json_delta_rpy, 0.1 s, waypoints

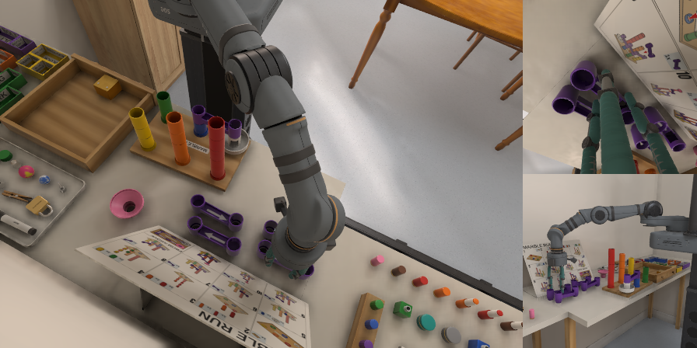R 531 455 41, 0 0 -100, 100 -9 0, 56. Base. Camera 747 394 791, -49 -9 -87, -36 93 11

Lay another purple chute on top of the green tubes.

{"arm": {"position": {"x": 0.6, "y": 0.4, "z": -3.1}, "rotation": {"roll": 0.3, "pitch": -0.3, "yaw": 0.0}, "grip": 0.27}, "base": {"forward": 0.0, "left": -0.3, "turn_left": 0.0}}
